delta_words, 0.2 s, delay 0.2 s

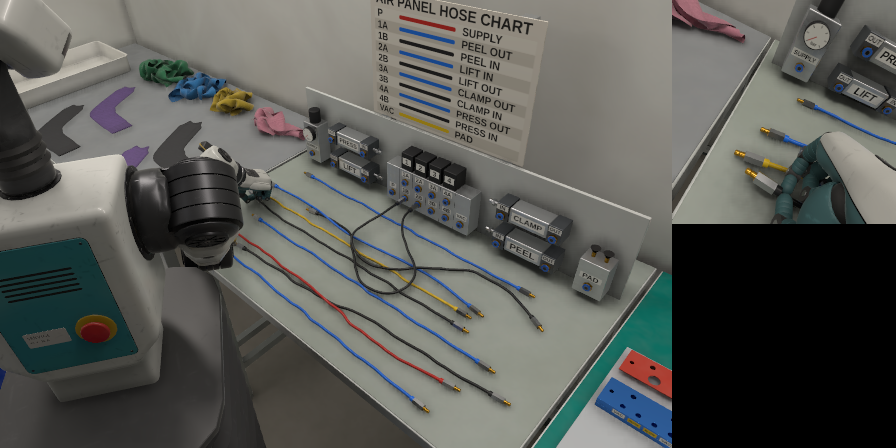R -284 848 1174, -11 98 17, 82 0 57, 0, tips 18 39 105, 19 54 107, 7 43 66, -10 41 59, -21 40 53. Base. Camera 854, -5 63 78, 100 7 0

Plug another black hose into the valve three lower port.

R up 22 near 1 tipaway 0t501511495i502488493m500501497r499502497l500501498 B500500500
